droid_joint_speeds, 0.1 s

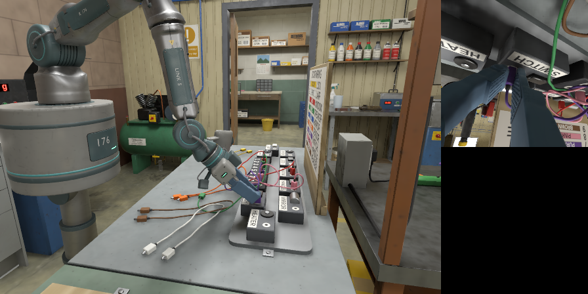R joints 16 66 104 -44 -36 16, 671 -78 925, 65 24 -72, -28 96 7, 10. Torso joints 411. Base. Camera 735 -749 1237, -22 94 -25, 97 22 -2

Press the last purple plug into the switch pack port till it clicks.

[0.00, 0.00, 0.01, 0.01, -0.02, -0.02, 0.76, 0.000, 0.000, 0.000, 0.00]
